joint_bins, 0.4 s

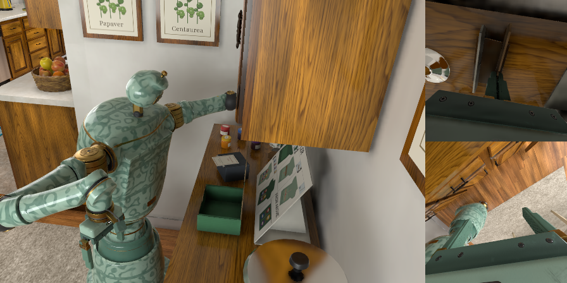R joints 104 95 -66 123 161 -144 87, 358 -445 131, 0 0 -100, 0 -100 0, 110. L joints 113 64 -101 72 130 -110 57, 565 501 35, 0 1 -100, 25 -97 -1, 2. Torso joints 242. Base. Camera 932 -955 859, -40 79 -47, 88 47 4

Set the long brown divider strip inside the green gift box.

128 128 128 128 128 128 128 255 141 126 129 126 140 108 138 0 128 128 128 128
